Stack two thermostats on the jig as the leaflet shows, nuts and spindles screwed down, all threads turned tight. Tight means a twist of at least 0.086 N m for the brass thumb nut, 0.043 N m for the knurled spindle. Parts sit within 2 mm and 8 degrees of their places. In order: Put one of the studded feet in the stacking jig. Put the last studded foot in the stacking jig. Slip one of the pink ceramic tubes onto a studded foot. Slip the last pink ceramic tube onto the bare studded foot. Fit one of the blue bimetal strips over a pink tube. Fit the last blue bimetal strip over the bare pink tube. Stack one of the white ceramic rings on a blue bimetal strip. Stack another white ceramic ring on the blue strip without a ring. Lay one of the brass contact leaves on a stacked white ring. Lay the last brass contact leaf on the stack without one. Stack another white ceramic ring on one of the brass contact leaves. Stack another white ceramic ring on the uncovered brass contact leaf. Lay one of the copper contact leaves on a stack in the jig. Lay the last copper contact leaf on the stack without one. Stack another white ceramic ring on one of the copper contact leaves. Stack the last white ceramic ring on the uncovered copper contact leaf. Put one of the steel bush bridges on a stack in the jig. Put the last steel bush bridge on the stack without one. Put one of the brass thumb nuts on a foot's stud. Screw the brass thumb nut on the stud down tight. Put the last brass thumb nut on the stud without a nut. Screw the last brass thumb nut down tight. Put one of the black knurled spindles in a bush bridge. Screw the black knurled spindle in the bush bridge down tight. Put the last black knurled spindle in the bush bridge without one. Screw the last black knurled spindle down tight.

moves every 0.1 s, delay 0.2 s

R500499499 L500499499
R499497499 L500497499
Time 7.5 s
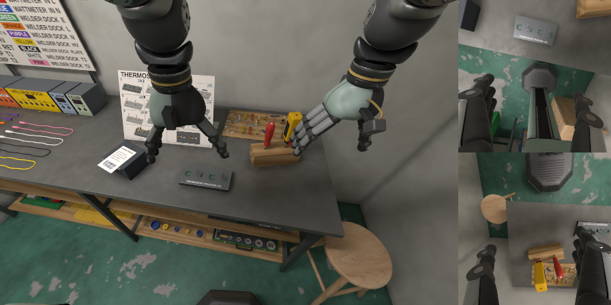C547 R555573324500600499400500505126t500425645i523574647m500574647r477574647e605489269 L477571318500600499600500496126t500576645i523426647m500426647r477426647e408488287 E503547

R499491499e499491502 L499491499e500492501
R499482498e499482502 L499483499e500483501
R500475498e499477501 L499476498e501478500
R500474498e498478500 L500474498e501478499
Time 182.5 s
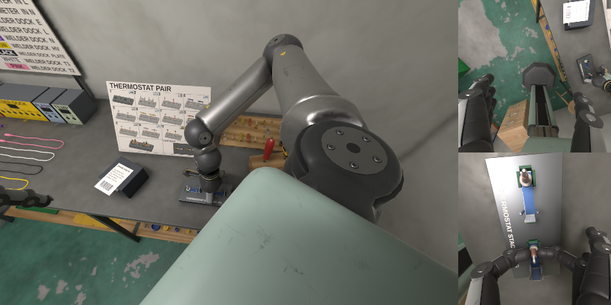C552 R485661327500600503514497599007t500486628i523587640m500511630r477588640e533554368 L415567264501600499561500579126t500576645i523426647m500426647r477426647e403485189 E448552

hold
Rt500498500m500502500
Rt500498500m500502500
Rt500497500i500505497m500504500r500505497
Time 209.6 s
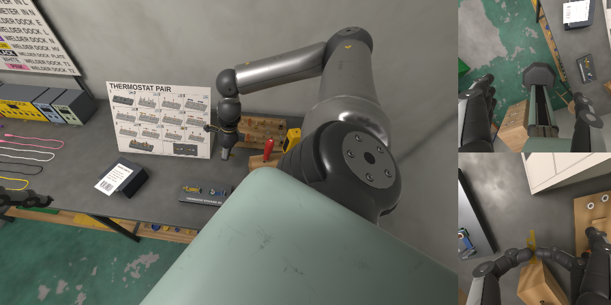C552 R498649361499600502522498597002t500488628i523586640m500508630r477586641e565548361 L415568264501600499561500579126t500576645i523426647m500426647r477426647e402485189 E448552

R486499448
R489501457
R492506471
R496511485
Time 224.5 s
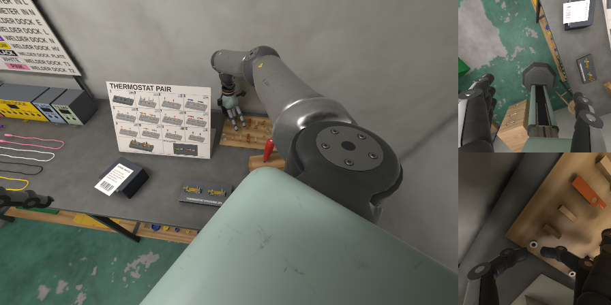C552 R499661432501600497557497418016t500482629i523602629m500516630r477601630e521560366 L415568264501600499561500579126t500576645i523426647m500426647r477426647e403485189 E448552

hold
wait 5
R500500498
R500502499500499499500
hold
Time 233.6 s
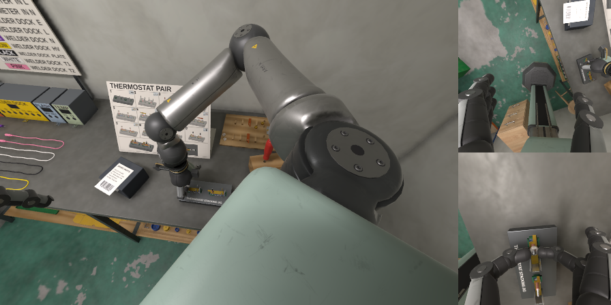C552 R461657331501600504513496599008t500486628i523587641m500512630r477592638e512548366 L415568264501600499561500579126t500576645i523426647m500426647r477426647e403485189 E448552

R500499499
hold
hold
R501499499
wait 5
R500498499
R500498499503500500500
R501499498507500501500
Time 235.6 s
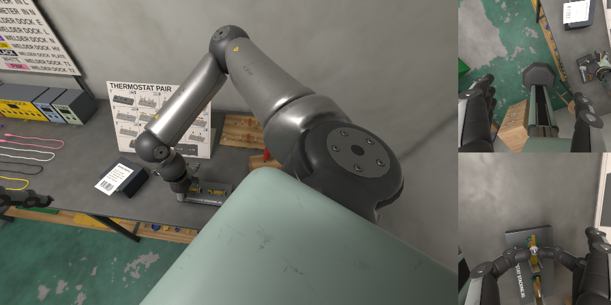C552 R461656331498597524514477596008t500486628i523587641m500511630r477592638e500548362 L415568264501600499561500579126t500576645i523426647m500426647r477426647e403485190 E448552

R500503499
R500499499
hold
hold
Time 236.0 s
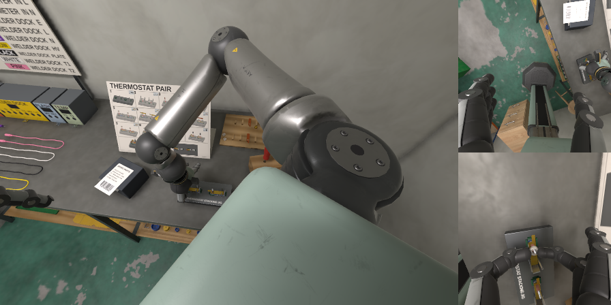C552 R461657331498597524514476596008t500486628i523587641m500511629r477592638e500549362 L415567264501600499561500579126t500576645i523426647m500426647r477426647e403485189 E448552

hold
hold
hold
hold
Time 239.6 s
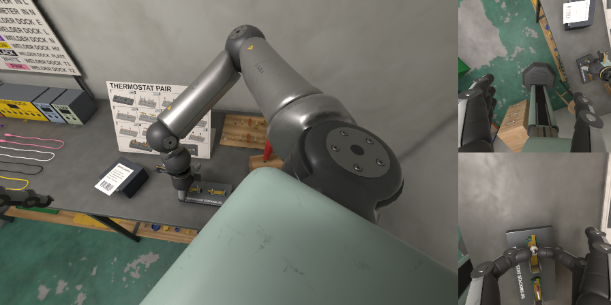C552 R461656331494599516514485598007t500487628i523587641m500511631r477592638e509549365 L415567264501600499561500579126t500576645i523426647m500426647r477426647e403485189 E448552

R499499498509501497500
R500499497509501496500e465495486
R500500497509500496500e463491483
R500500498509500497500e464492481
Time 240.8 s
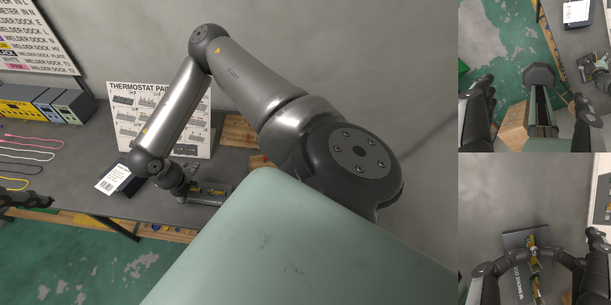C552 R461657331501594533513467594007t500487628i523586641m500511631r477592638e489546357 L415568264501600499561500579126t500576645i523426647m500426647r477426647e402485189 E448552

hold
hold
hold
hold
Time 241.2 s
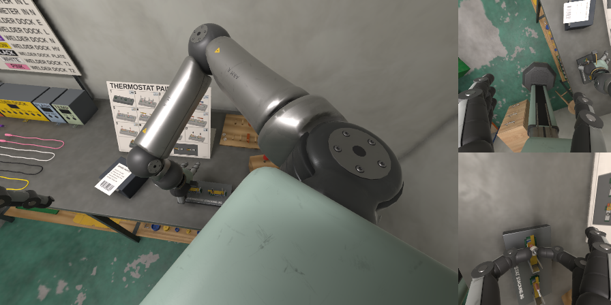C552 R461657331501594533513467594007t500487628i523586641m500511631r477592638e490546357 L415568264501600499561500579126t500576645i523426647m500426647r477426647e403485189 E448552

hold
hold
hold
R501498499
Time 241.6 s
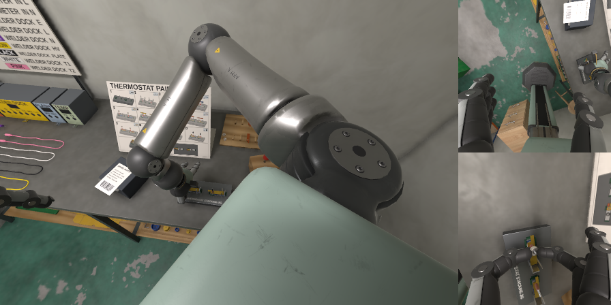C552 R461657331501594533513467594007t500487628i523586641m500511631r477592638e490546357 L415568264501600499561500579126t500576645i523426647m500426647r477426647e403485189 E448552

Re499496499
R500498499502500500500e492493495
R500499499505500500500e482494489
R500499499506500500500e479495486
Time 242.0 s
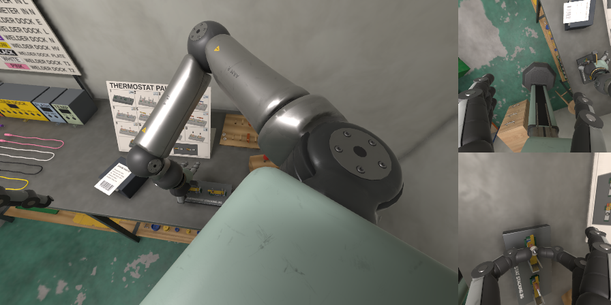C552 R461656331501594533513467593007t500487628i523587641m500511631r477592638e490544357 L415567264501600499561500579126t500576645i523426647m500426647r477426647e403485189 E448552

R501500499506500500500m500495497e479495485
R501500499504501500500
Re491495492
R501502500
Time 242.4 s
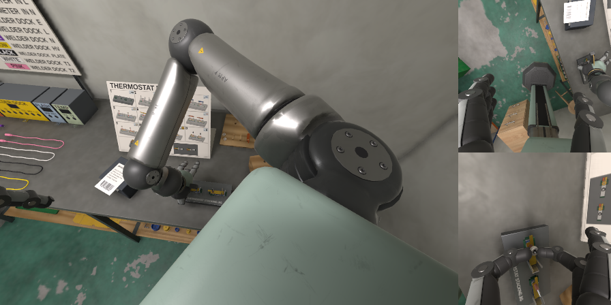C552 R461656331501591541513459590007t500487628i523586641m500511631r477592638e482542351 L415568264501600499561500579126t500576645i523426647m500426647r477426647e403485190 E448552

hold
R501503499
R501505499
R501498499
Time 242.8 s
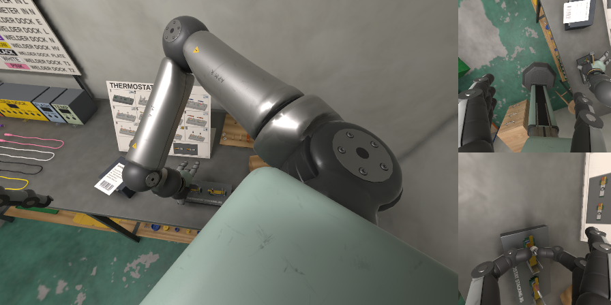C552 R461656331502591542513459590007t500487628i523586641m500511630r477592638e479540349 L415567264501600499561500579126t500576645i523426647m500426647r477426647e403485189 E448552

R500495500
hold
hold
hold
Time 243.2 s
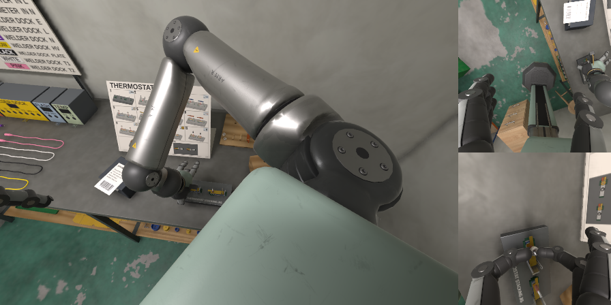C552 R461656331502591541513459590007t500487628i523586641m500511630r477592638e479540349 L415567264501600499561500579126t500576645i523426647m500426647r477426647e403485189 E448552

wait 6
Rt500501500m500496498r500501499
Rt500501500m500499499r500501500
Rt500499500m500501500
Rr500501499
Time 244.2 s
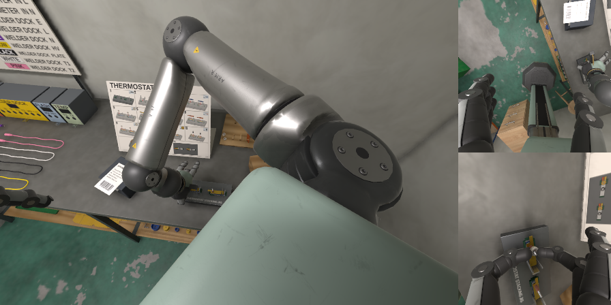C552 R461656331502591541513459590007t500487628i523586641m500511630r477592638e479540349 L415567264501600499561500579126t500576645i523426647m500426647r477426647e403485189 E448552

Rt500498500m500501500r500501500
Rm500501500
Rt500496500i500502499m500504500r500501500
Rt500496500i500509494m500505500r500505496
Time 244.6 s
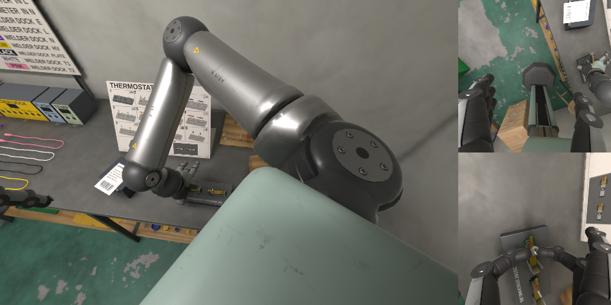C552 R461656331502591541513459590009t500486628i523586641m500512631r477593637e479540349 L415567264501600499561500579126t500576645i523426647m500426647r477426647e403485189 E448552

Rt500496500i500511492
Ri500511492r500508494
Ri500508494
Ri500505496r500504496
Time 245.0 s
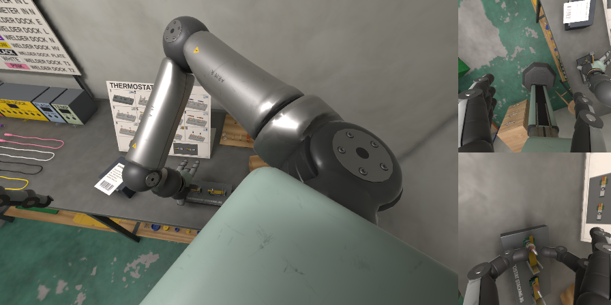C552 R461656331502591541513459590017t500482628i523593636m500517631r477596635e479540349 L415567264501600499561500579126t500576645i523426647m500426647r477426647e403485189 E448552

Ri500503498
Rr500504497
hold
Rr500503497
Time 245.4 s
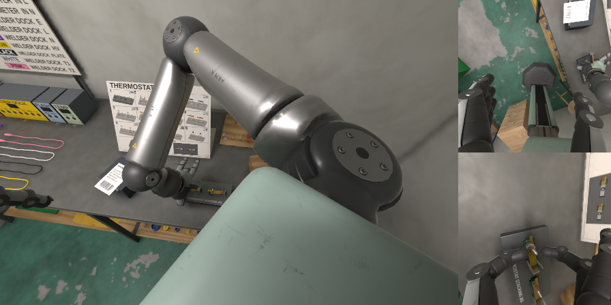C552 R461656331502591541513459590019t500481628i523602630m500518631r477599632e479540349 L415567264501600499561500579126t500576645i523426647m500426647r477426647e403485189 E448552

hold
hold
hold
hold
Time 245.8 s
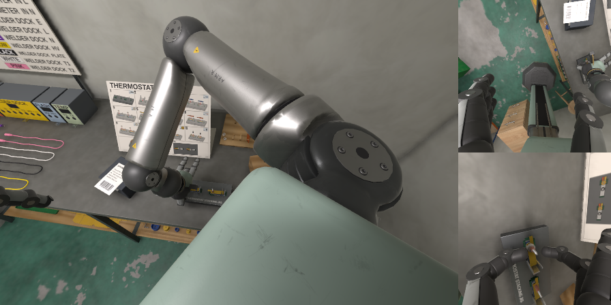C552 R461656331502591541513459590019t500481628i523602629m500518631r477603629e479540349 L415567264501600499561500579126t500576645i523426647m500426647r477426647e403485189 E448552

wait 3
R501496499m500499499
R501491499t500502499i500498501m500496498r500497503
R502483500t500501500i500500499m500499500r500500501
R506476504500503500500t500501500i500500499m500499500e509477502
R518481516498512500500t500502500i500497503m500497499r500497502e523477510
R532490529497522500500t500501501i500501500m500500501r500501499
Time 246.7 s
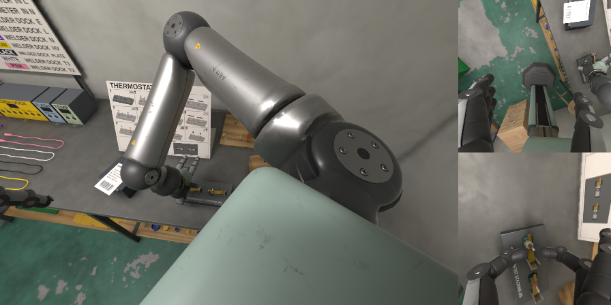C552 R461653331502591541513459590016t500482628i523601630m500515630r477602630e481538350 L415567264501600499561500579126t500576645i523426647m500426647r477426647e403485189 E448552

R542496539496529501500m500501501r500503497
R547498545495532502500i500502498r500503498
R549499545495533503500r500504496
R549499544496533503500r500503497e575504516
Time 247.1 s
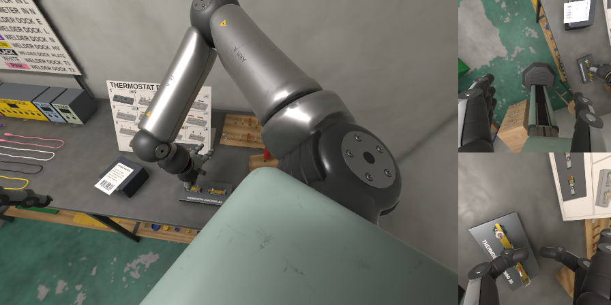C552 R474647343513593536540462584015t500483629i523602630m500515630r477599632e498531359 L415567264501600500561500579126t500576645i523426647m500426647r477426647e403485190 E448552

R549499544497533503500r500502498
R549498544497533503500e577517503
R549498543497533504500e575526496
R550499545498534504500e567527491
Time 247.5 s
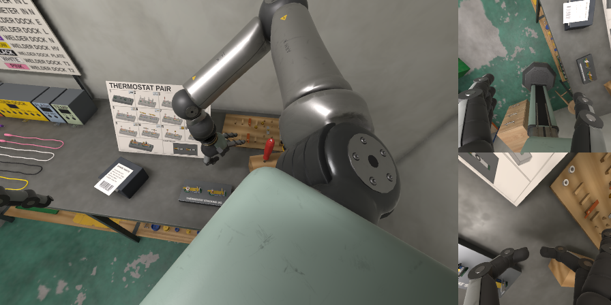C552 R494647361522595520577470556016t500483629i523603629m500516631r477602629e532533366 L415567264501600499561500579126t500576645i523426647m500426647r477426647e403485189 E448552

R550499544499533504500e555526487
R549499542500532504500e544523486
R550498542500533505500e538520485
R549497542501533505500e527514487
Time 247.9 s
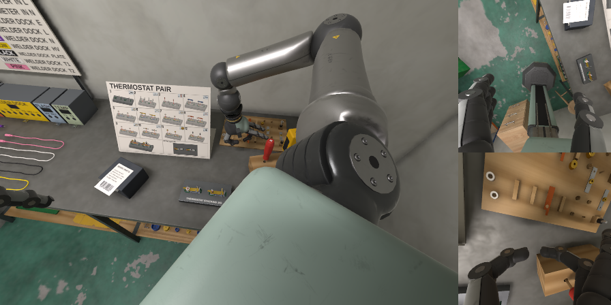C552 R515648380522597505597478513016t500483629i523603629m500516631r477602629e561544362 L415568264501600499561500579126t500576645i523426647m500426647r477426647e402485189 E448552

R548498542502532505500
R549499543503533504500
R548499542503532504500
R548499541503532504500
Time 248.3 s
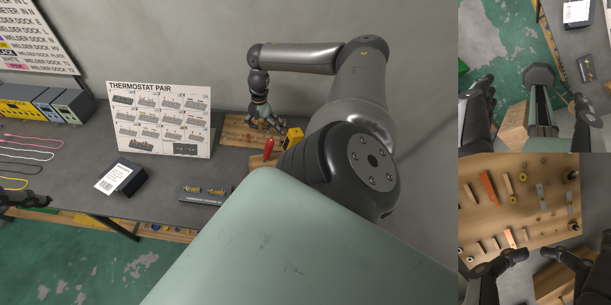C552 R536647399514599495592485464016t500483629i523603629m500516631r477602629e575551356 L415567264501600499561500579126t500576645i523426647m500426647r477426647e402485189 E448552

R546502540504532503500
R543507538504530503500
R534515530504523502500
R523522521503515501500
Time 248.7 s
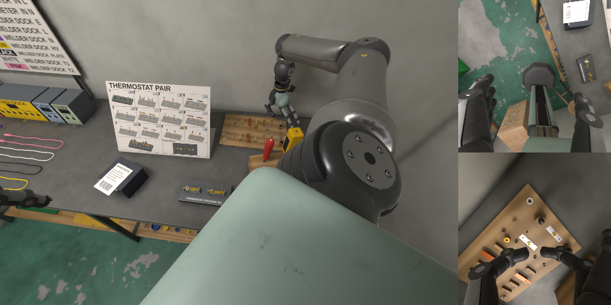C552 R557648418505600494565492424016t500483629i523603629m500516631r477602629e574552356 L415567264501600499561500579126t500576645i523426647m500426647r477426647e402485189 E448552

R513524510502508500500
R505521503501504500500
R501512500
R500504499e496507501
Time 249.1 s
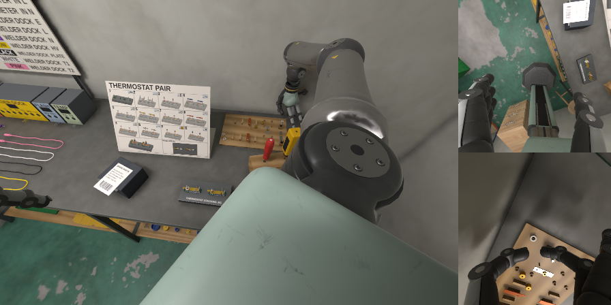C552 R568656428501600496544496410016t500483629i523603629m500516631r477602629e565555361 L415567264501600499561500579126t500576645i523426647m500426647r477426647e402485189 E448552

Re498505500
hold
hold
hold
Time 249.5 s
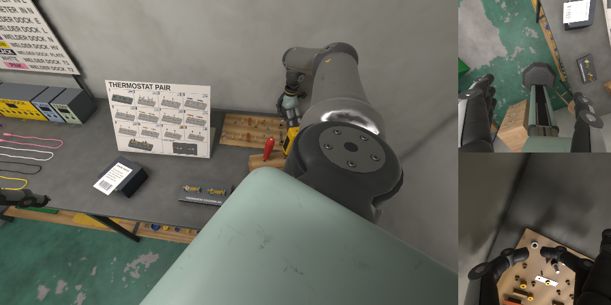C552 R568659428501600496542496409016t500483629i523603629m500516631r477602629e563557361 L415566264501600499561500579126t500576645i523426647m500426647r477426647e403485189 E448552

hold
hold
R500498497
hold
R500498498
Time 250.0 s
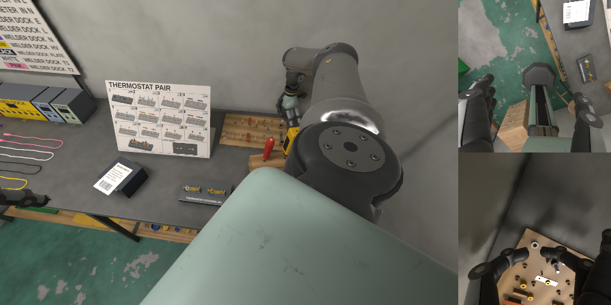C552 R568660428501600497542496410016t500483629i523603629m500516631r477602629e563557361 L415567264501600499561500579126t500576645i523426647m500426647r477426647e402485189 E448552

hold
hold
hold
R500498498
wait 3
R500500497501500500500
R499502497
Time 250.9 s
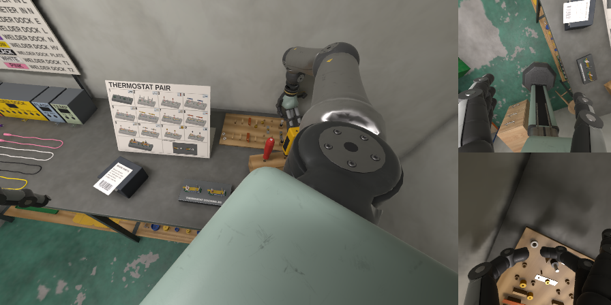C552 R568659428501600497542496410016t500483629i523603629m500516631r477602629e564556361 L415567264501600499561500579126t500576645i523426647m500426647r477426647e402485189 E448552

R500502497
R499501498
R500502498
R500504498
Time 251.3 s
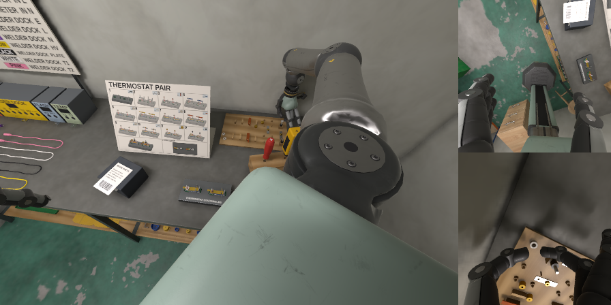C552 R568660428501600497543497410016t500483629i523603629m500516631r477602629e565556361 L415567264501600499561500579126t500576645i523426647m500426647r477426647e402485189 E448552

R500506498
R500506499
R500504499
hold
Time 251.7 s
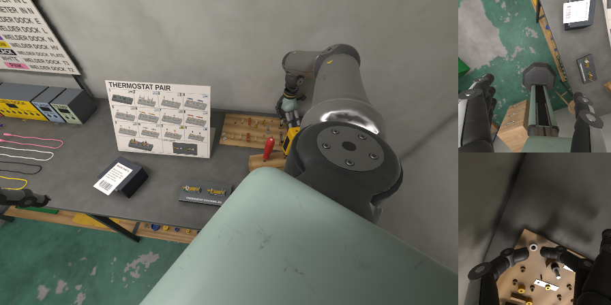C552 R568663427501600497542497410016t500483629i523603629m500516631r477602629e564557361 L415567264501600499561500579126t500576645i523426647m500426647r477426647e402485189 E448552

R500500498
R500499498
hold
hold
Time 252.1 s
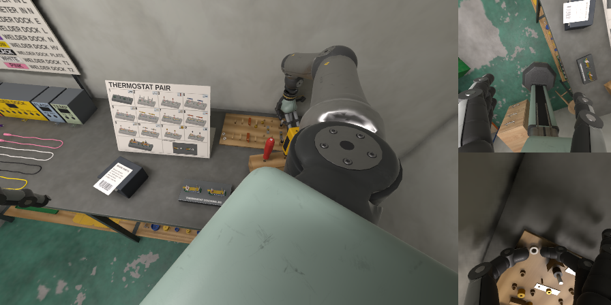C552 R568664428501600497542497410016t500483629i523603629m500516631r477602629e564558361 L415567264501600499561500579126t500576645i523426647m500426647r477426647e402485189 E448552

Rt500502500m500498500
Rt500505500m500495500
hold
Rt500504500m500495500
Rt500500499i500499501m500498499
Rt500501498i500496504m500496497r500495504
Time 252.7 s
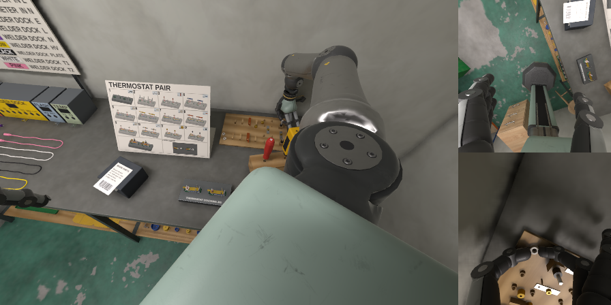C552 R568664428501600497543497410009t500486629i523603629m500513631r477602629e564558361 L415567264501600499561500579126t500576645i523426647m500426647r477426647e402485189 E448552

Ri500494505r500494505
Rt500503499i500494505m500496498r500494505
Ri500494505r500494505
Ri500494505r500494505
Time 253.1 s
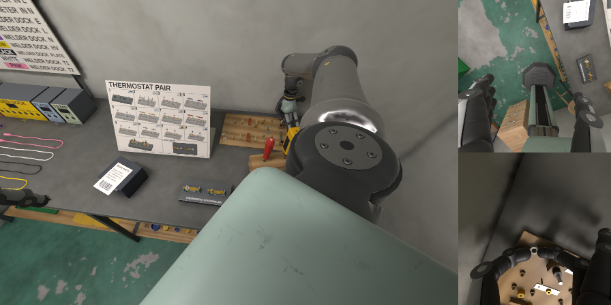C552 R568664428501600497542497410008t500486628i523598633m500511630r477598633e564558361 L415567264501600499561500579126t500576645i523426647m500426647r477426647e402485189 E448552

Rr500493505
Ri500499501r500496502
R500497498
R500495498r500498501
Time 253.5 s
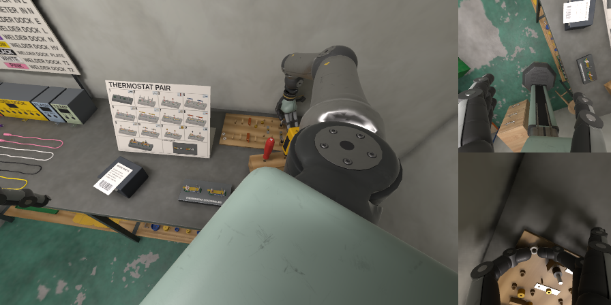C552 R568664428501600497542497410008t500486629i523592638m500511630r477591639e564558361 L415567264501600499561500579126t500576645i523426647m500426647r477426647e403485189 E448552

R500492499r500497502
R500490498
R500488495
R500486493
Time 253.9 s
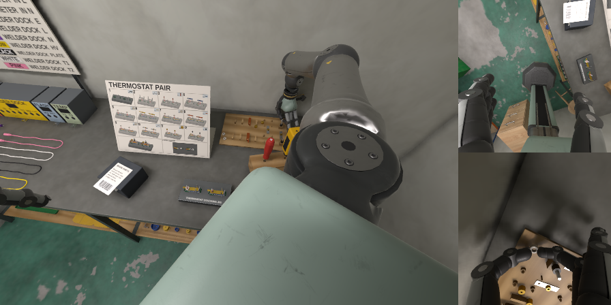C552 R568662428501600497543497410007t500486629i523593637m500511630r477588640e564557361 L415567264501600499561500579126t500576645i523426647m500426647r477426647e402485189 E448552

R499483490
R498481487
R494478487
R488476487
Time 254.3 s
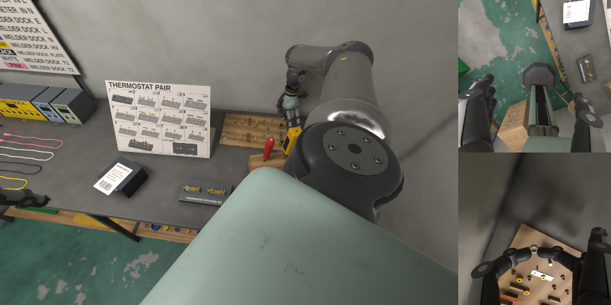C552 R567656425501600498543497410007t500486629i523593637m500511630r477587641e570555359 L415567264501600499561500579126t500576645i523426647m500426647r477426647e403485189 E448552

R476479481
R464485473
R456492466
R453497462
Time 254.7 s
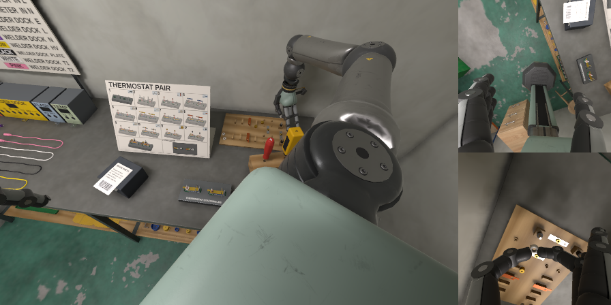C552 R559648418501600498543497410007t500486629i523593637m500511630r477586641e578553354 L414567264501600499561500579126t500576645i523426647m500426647r477426647e402485189 E448552

R453499460499495500500
R457499461499487500500
R465499467499473500500
R474499474499461500500
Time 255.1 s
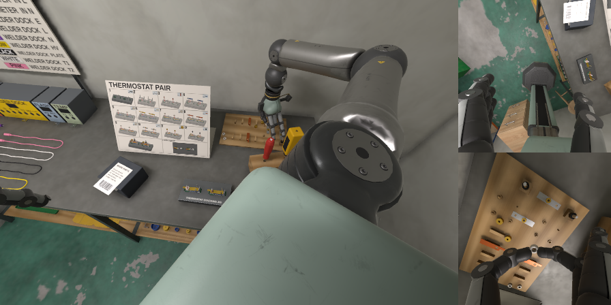C552 R539647402502600498548497412007t500486629i523593637m500511630r477586641e583554351 L415567264501600499561500579126t500576645i523426647m500426647r477426647e402485189 E448552

R477499476499455500500
R478500476500454500500
R478500475500453500500
R479499475499455500500
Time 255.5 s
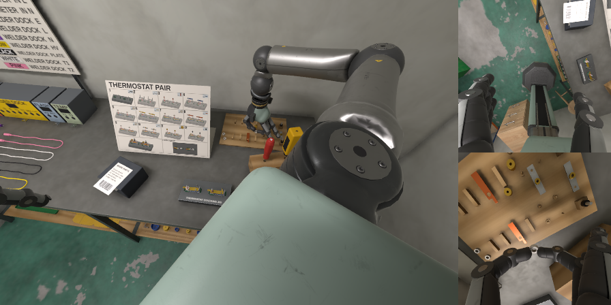C552 R528647391504600499588496454007t500486629i523593637m500511630r477586641e582553352 L415567264501600499561500579126t500576645i523426647m500426647r477426647e403485189 E448552

R478498475499454500500
R480499475500455500500
R480499474500454500500
R480499474500454500500e490497506
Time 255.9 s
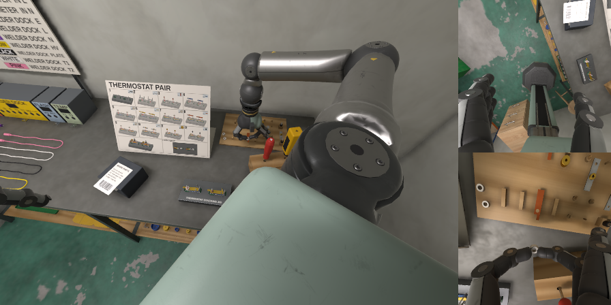C552 R518647380504600501598496521007t500486629i523593637m500511630r477586641e579553354 L415567264501600499561500579126t500576645i523426647m500426647r477426647e403485189 E448552

R480499474500455500500e490496507
R481500473500455500500e489497507
R480500471499455500500e486498509
R478499468500458500500e482498511
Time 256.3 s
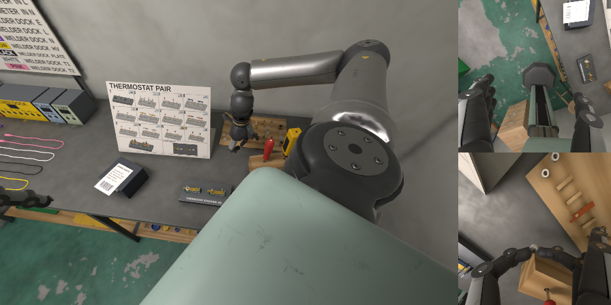C552 R510648370502600503561496579007t500486629i523593637m500511630r477586641e576553356 L415568264501600499561500579126t500576645i523426647m500426647r477426647e402485189 E448552

R473499460500472500500e472497515
R469499451500488500500e460496518
R468499446e449496518
R470499446e444497516
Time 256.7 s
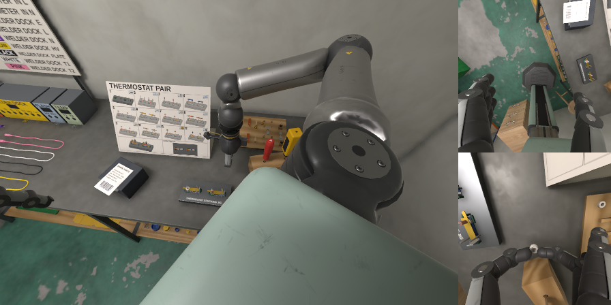C552 R499648354501600504515496599007t500486629i523593637m500511630r477586641e568552360 L415568264501600499561500579126t500576645i523426647m500426647r477426647e402485189 E448552

R475500452499500501500e447498512
R481501461
R488506474t500503498m500497500
R494511485
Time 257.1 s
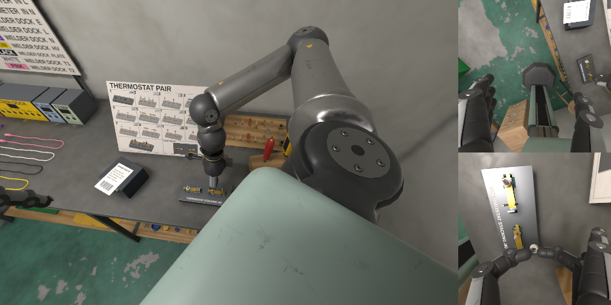C552 R488648333501600504514496599007t500486629i523593637m500511630r477586641e546550367 L415568264501600499561500579126t500576645i523426647m500426647r477426647e403485189 E448552

R497509493
Rm500496498
R500500499
hold
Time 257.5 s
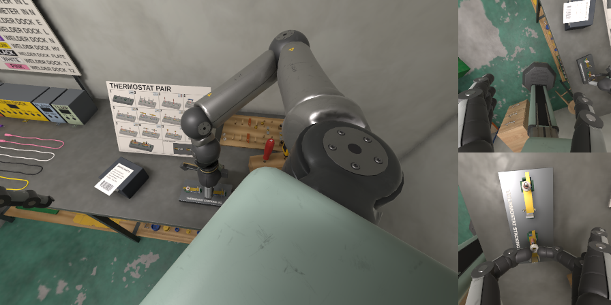C552 R485652328500600503514497599007t500487629i523593637m500512632r477586641e536552368 L415568264501600499561500579126t500576645i523426647m500426647r477426647e403485189 E448552

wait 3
R501500500
hold
hold
Rm500495497
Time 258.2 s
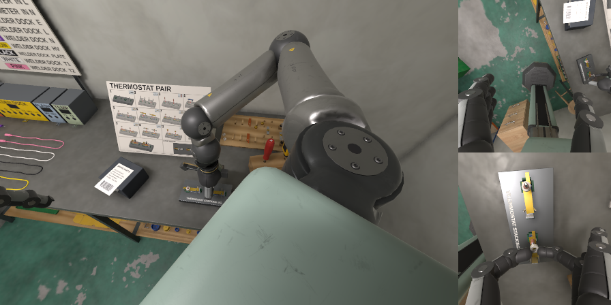C552 R485652328500600503514497599007t500487629i523593637m500512631r477586641e536553368 L415568264501600499561500579126t500576645i523426647m500426647r477426647e403485189 E448552

hold
hold
hold
hold
